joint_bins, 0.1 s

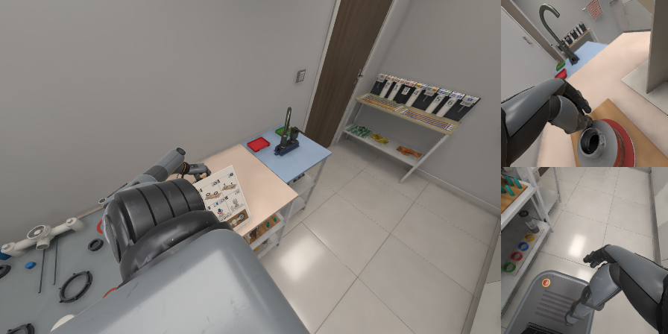R joints -15 13 -32 54 -149 17 -162, 190 -66 637, -37 37 -85, 90 -9 -43, 96, tips 17 -13 122, 29 106 123, 6 107 125, -18 107 121. L joints -25 48 29 58 106 -52 -77, 247 704 893, 15 -2 -99, -99 2 -15, 5, tips 16 -36 124, 24 -57 125, 6 -57 124, -13 -40 66. Torso joints 863. Base. Head 54 46. Camera 97 66 1619, 41 56 -72, 81 -59 0

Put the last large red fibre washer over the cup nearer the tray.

128 128 128 128 128 128 128 255 128 128 128 128 128 128 128 128 128 128 128 128 126 128 128 131 128 128 130 12 128 128 128 128 128 128 128 128 128 128 128 128 128 128 128 128 128 128
